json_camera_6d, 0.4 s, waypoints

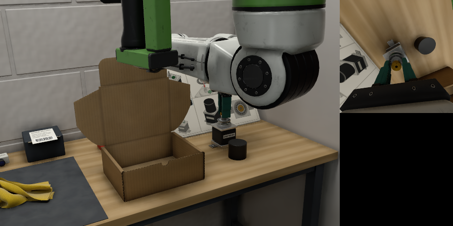R 185 -2 1195, 4 95 31, 12 30 -95, 33. Base. Camera 489, -4 -95 -31
{"arm": {"position": [0.185, -0.002, 1.195], "rotation": [0.992, -0.073, 0.104, 0.121, 0.299, -0.946], "gripper": 0.033}, "base": [0.000, 0.000, 0.000]}

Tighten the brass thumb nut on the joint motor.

{"arm": {"position": [0.184, -0.002, 1.195], "rotation": [0.518, -0.281, 0.808, 0.855, 0.126, -0.504], "gripper": 0.033}, "base": [0.000, 0.000, 0.000]}
